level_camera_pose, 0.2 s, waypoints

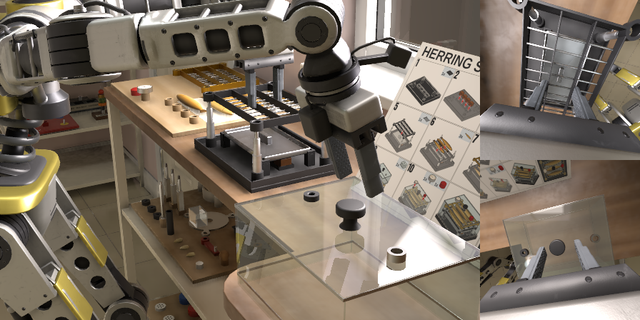R 134 336 783, 27 95 14, 44 0 -90, 55. L 38 406 1358, 0 100 0, -90 0 -44, 47. Base. Camera 539, -1 37 93, 100 3 0
R534584446527595514544500410055 L510601590500600500410500456047 B500500500

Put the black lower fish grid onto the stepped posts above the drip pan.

L510604590500600500410500456037
